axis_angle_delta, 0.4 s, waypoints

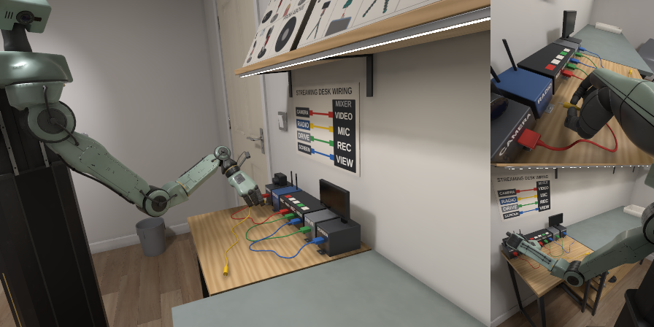R 450 536 40, 30 29 -91, 69 -73 0, 0, tips 22 43 129, 25 67 131, 8 54 76, -13 52 68. Base. Camera 939 -498 504, -45 86 -24, 89 44 -10

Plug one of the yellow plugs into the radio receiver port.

position: 1.6 1.5 -0.8; rotation: 0.00 -0.21 -0.98 2.1; thumb: 0.1 1.1 -0.5; index: 0.2 -1.0 -0.5; middle: 0.0 0.0 0.0; ring: 0.0 0.0 0.0
base: 0.0 0.0 0.0
